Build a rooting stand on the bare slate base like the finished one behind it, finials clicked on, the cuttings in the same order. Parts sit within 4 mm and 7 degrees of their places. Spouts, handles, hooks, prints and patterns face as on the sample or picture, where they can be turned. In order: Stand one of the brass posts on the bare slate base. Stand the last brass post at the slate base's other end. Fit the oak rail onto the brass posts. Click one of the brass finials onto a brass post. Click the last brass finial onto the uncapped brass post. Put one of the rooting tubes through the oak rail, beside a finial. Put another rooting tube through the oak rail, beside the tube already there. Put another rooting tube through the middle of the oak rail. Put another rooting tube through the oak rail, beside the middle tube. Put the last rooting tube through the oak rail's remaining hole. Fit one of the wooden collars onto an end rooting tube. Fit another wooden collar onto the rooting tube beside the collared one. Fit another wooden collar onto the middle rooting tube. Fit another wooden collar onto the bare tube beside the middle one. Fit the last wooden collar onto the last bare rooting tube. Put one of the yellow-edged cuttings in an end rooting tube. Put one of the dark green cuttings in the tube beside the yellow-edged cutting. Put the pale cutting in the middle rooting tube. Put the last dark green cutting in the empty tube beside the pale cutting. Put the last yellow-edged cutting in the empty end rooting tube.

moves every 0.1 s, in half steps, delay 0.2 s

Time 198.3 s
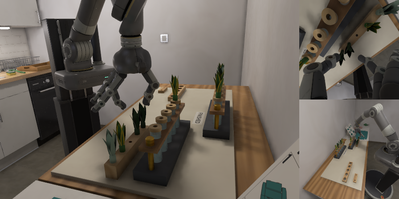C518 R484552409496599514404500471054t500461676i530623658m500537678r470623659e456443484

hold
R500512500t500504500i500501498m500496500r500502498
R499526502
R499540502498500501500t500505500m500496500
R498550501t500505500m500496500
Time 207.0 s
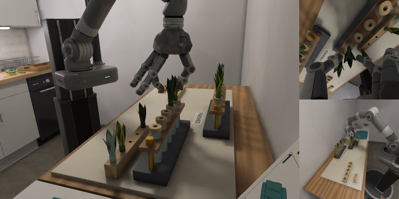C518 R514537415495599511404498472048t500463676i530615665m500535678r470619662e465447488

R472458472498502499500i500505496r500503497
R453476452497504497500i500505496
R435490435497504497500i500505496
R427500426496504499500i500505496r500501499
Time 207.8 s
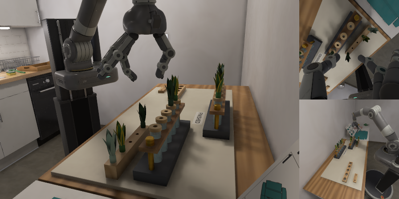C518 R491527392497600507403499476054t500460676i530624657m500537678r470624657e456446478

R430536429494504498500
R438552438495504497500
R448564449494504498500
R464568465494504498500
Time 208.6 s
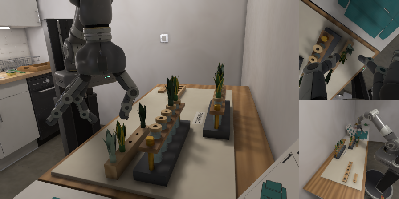C518 R470549371500600501402500481054t500460676i530625657m500537678r470624657e452455464

R499510502
R501504502
hold
hold
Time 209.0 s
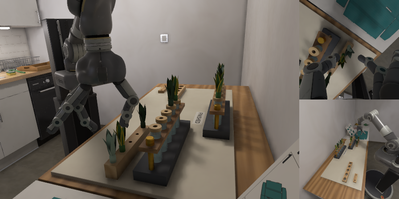C518 R470552371500600501402500482054t500460676i530625657m500537678r470624657e452455464

hold
R498512499t500505500m500495500
R498526499498500499500
R500542500
R499550502t500505500m500496500
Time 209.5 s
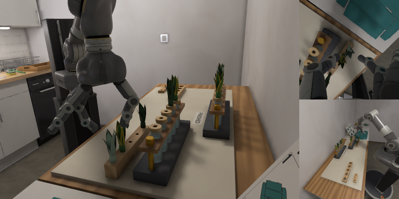C518 R470553371500600500402500481053t500461676i530625657m500537678r470624657e452456464

R499552502499500502500t500505500m500496500
R499552502t500505500m500496500
R499546502t500505500m500496500
R498538499t500505500m500496500
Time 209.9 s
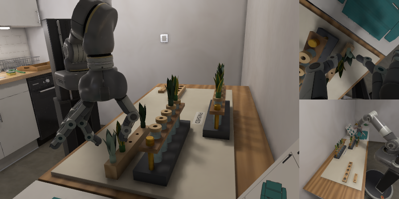C518 R470565371500600500402500481040t500467676i530625657m500530678r470624657e455460462

R500528500t500505500m500496500
R500522500t500504500m500496500
R500516500t500504500m500496500
R500510500t500504500m500496500
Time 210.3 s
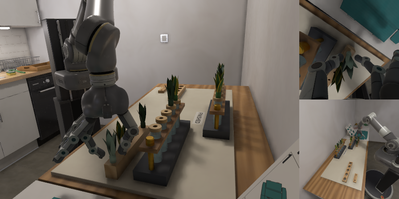C518 R470573371500600500402500482030t500473676i530625657m500526678r470624657e456463460

R500506500t500504500m500496500
Rt500504500m500496500
R500502500t500504500m500496500
R500500500t500504500m500496500
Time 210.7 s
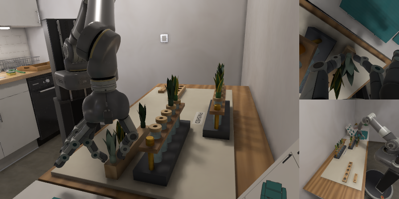C518 R470576371499600500402499482021t500477676i530625657m500521678r470624657e456463459

Rt500504500m500496500
Rt500501500m500499500
Rt500502499i500497503m500495498r500499502
Rt500503498i500493506m500493497r500496504
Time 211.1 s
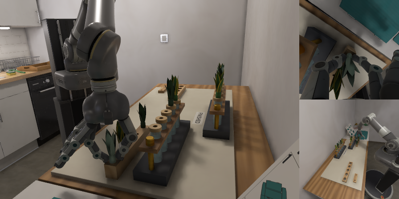C518 R470576371500600500402499482015t500480676i530625657m500519678r470624657e456463459

R500498500t500505498i500493506m500492497r500493506
R500486500i500492506m500493498r500493506
R500470500i500492506r500492506
R500452500i500492506r500492506
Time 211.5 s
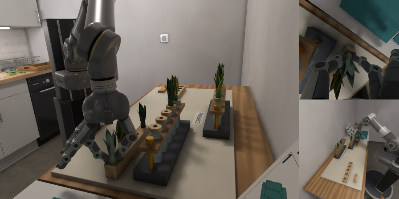C518 R470575371500600500402499482013t500481675i530619662m500517677r470620661e456463460

R499438502i500492505r500492506
R501420502i500493504r500492505
R503406503i500495503r500492505
R511400507i500494503
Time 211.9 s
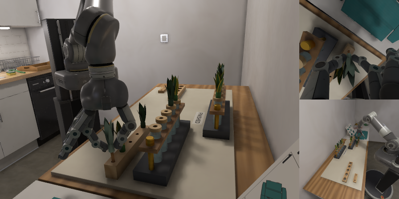C518 R470563372500600499402500482013t500481675i530609669m500517678r470611668e454457463

R519400515i500494503r500495503
R533406525
R544416535
R560440547501500502500
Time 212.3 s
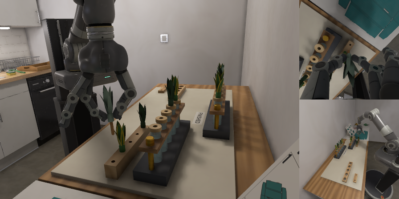C518 R473541374500600499402500482012t500481675i530602673m500517677r470604672e452450470

R572462557
R581486561r500498501
R582502564
R578516563
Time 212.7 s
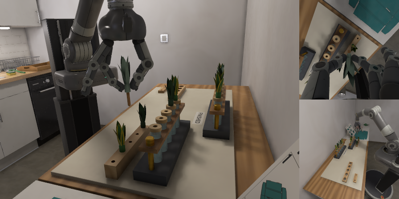C518 R487529385499600499402499482012t500481675i530601673m500516677r470602673e456446479

R576524558
R562530548
R544534535
R524532519500500500500
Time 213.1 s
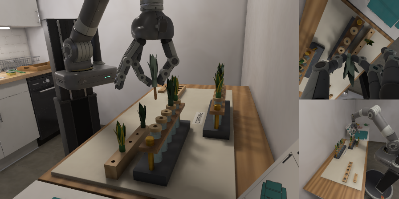C518 R505533398499600500402499482012t500481675i530601673m500516677r470601674e462446485

R508526508
R499518502
R498510499
hold
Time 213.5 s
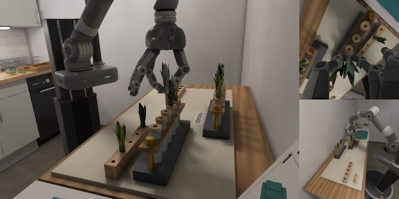C518 R510540402498600500402498482012t500481675i530601673m500516677r470601674e464447486

hold
R500500500
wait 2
R500502500499500502500
R499506502499500504500
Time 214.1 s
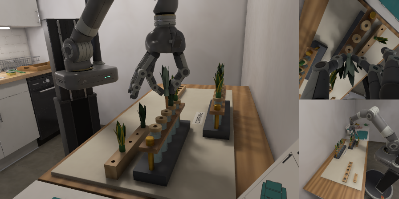C518 R510541402498600500402498482012t500481675i530601673m500516677r470601674e464447486

R499508502499500504500
R498510499
R498510499
R500510500
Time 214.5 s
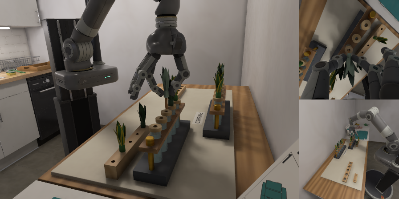C518 R509542402496600499402496482012t500481675i530601673m500516677r470601674e465448486

R500508500
R500510500
R500510500
R500510500
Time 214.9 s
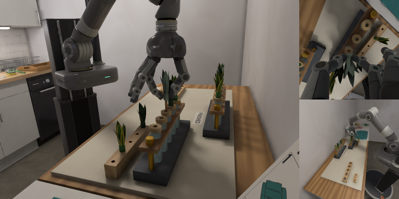C518 R509545402496600499402496482012t500481675i530601673m500516677r470601674e466449486

R500510500
R500510500
R500510500
R500510500
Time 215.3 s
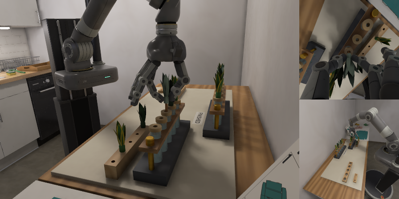C518 R509547402496600499402496482012t500481675i530601673m500516677r470601674e466450486

R500510500
R500510500
R500510500
R500508500
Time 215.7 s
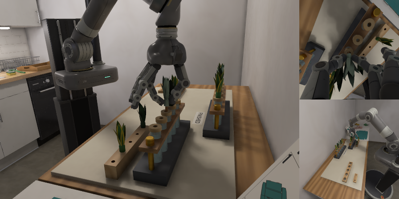C518 R509549402496600499402496482012t500481675i530601673m500516677r470601674e467450485

R500508500
R500510500
R500510500
R500510500
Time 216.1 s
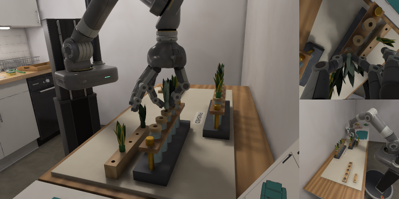C518 R509551402496600499402496482012t500481675i530601673m500516677r470601674e467451485

R500510500
R500510500
hold
hold
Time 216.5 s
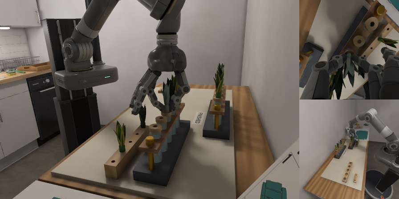C518 R510553402496600499402496482012t500481675i530601673m500516677r470601674e468452485

Rt500502500m500496499
R500500500t500501500m500499500
Rt500499500m500501500
R500498500t500498500m500502500
R500486500t500496500m500503500
R500468500t500495500m500504500
R500446500t500487500i500512493m500512500r500512493
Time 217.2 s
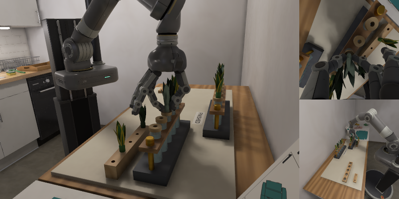C518 R510552402496600499402496482016t500480675i530601673m500518678r470601674e467451485

R500428500t500483500i500516490m500518500r500516490
R498416499t500485500i500516489r500516489
R495412503i500513490r500512491
R483426516504500501500i500509493r500509492
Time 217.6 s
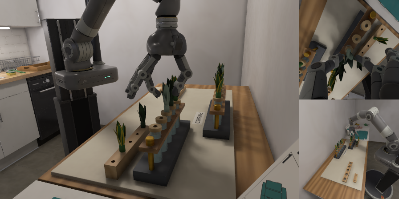C518 R510537402496600499402496482046t500465676i530614665m500534678r470615665e464447487

R469446531506500500500r500506494
R449468550508500500500i500504497r500504497
R437488564508500500500
R438520562508500500500
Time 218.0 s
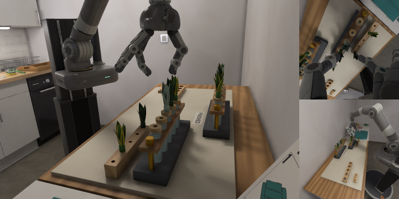C518 R503525409497600502402497482053t500461675i530624658m500537678r470623658e457439492

R447550552510500501500
R462576533510500501500
R478588521508500500500
R488582513508500500500
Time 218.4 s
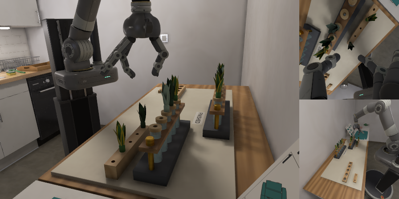C518 R491534421498600508402499481054t500461675i530625657m500537678r470625657e450433498

R495566505506500500500
R498548501
R498530499502500501500
R500516500
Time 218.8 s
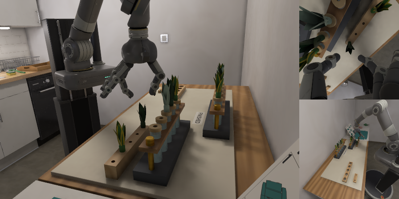C518 R490550422497599513402500481054t500461675i530625657m500537678r470625657e454437494

R500510500
hold
hold
hold
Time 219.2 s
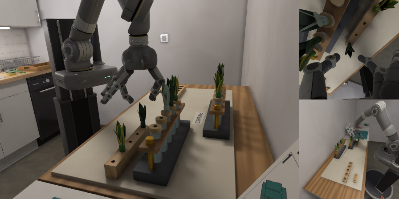C518 R489552422497599514402500481054t500461675i530625657m500537678r470625657e455438493

R500514500t500504500m500496500
R498528501
R498540501t500504500m500496500
R498548501t500504500m500496500
R498554501t500504500m500496500
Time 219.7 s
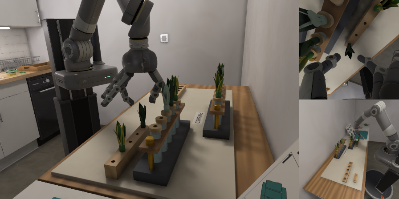C518 R489556423497599514402500481048t500463676i530625657m500534678r470625657e457440491

R498552501t500504500m500496500
R498546499t500504500m500496500
R498538499t500504500m500496500
R500528500t500504500m500496500
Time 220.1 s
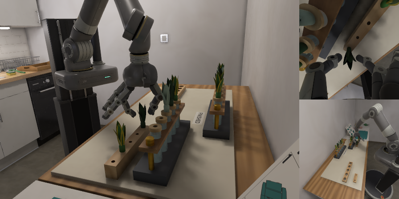C518 R489568423497599514402500481039t500467675i530625657m500530678r470625657e461444488

R502522501t500504500m500496500
R500514500t500504500m500496500
R500510500t500504500m500496500
R500506500t500504500m500496500
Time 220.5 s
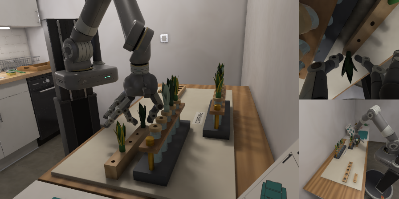C518 R489574423497599514402500481031t500472675i530625657m500526678r470625657e462446486

R500504500t500504500m500496500
Rt500504501m500496501
Rt500504501m500496501
Rt500504500m500496500
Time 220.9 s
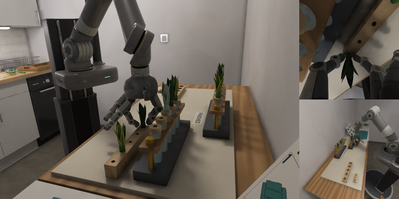C518 R489576423497599514402500481022t500476675i530625657m500521678r470625657e463446486

Rt500505500m500494500
Rt500503500m500498500
Rt500503499i500498502m500495498r500499501
R500498500t500505498i500493506m500492496r500494505
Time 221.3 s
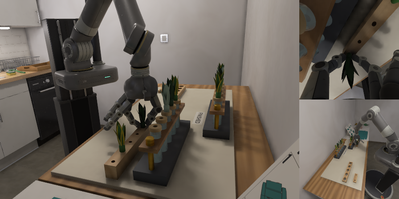C518 R489576423497599514402500481015t500480676i530625657m500518679r470625657e463446486

R500486500r500493506
R500472500t500506498i500492506m500491497r500493506
R498456501i500492506r500492506
R500444500i500492506r500492506
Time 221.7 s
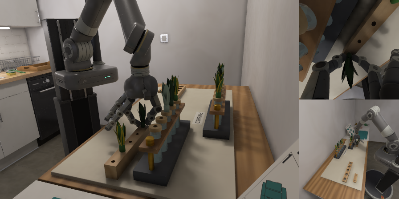C518 R489573423497599514402500481013t500480676i530619662m500517678r470619662e462445487

R501426498i500492505r500493505
R502412494i500492505r500493505
R505404489
R509404484i500493504
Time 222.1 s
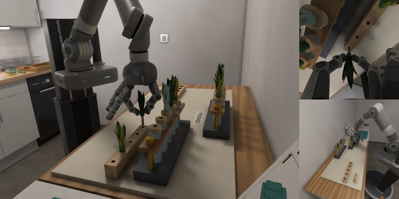C518 R489559422498599513402500481012t500481676i530609669m500516678r470611668e456439492

R513406475501500502500
R518408465
R520412456
R524418449
